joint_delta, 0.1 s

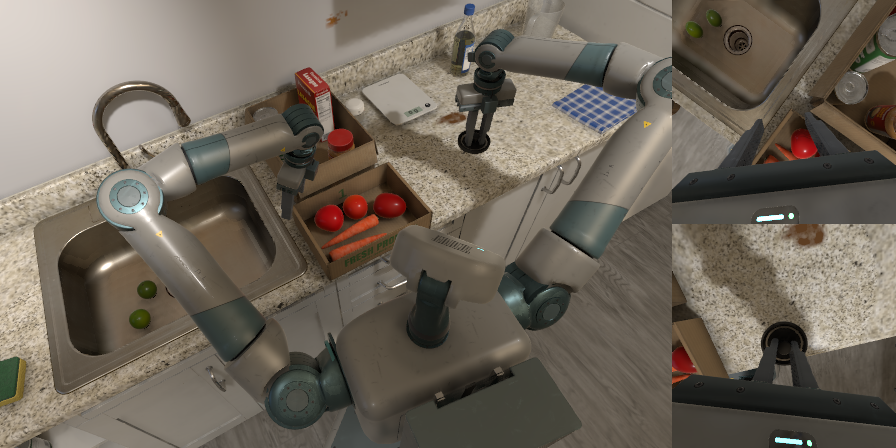R joints -25 132 30 105 126 -79 46, 525 -397 277, 0 0 -100, -26 -97 0, 22. L joints 127 25 -101 111 -68 93 -46, 519 112 282, 15 19 -97, 79 -61 0, 77. Torso joints 566. Base. Camera -182 187 1113, 57 -14 -81, -35 -93 -8

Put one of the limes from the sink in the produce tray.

R500500500500500499500478 L489598490519479514434500 B500500500
